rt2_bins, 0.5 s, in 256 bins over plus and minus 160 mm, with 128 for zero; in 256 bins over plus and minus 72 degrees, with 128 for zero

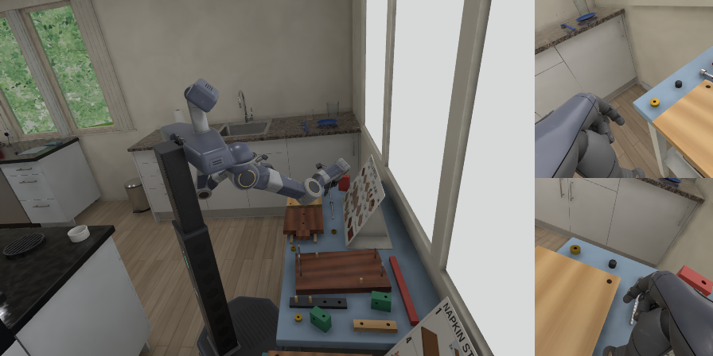R 631 -33 71, -25 23 -94, 67 74 0, 43, tips 15 7 124, 15 87 126, 6 44 74, -10 41 66, -21 39 60. L 441 193 130, 25 -27 -93, -83 -55 -6, 43, tips 15 -7 124, 15 -86 126, 6 -43 74, -10 -40 66, -21 -39 59. Base. Camera -327 -1147 887, 43 79 -43, 84 -53 -13

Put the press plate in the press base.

0 128 128 127 128 128 128 141 128 128 128 128 128 128 128 128 128 128 128 128 128 128 128 136 77 98 114 124 156 141 128 128 128 128 128 128 128 128 128 128 128 128 128 128 128 128 128 128
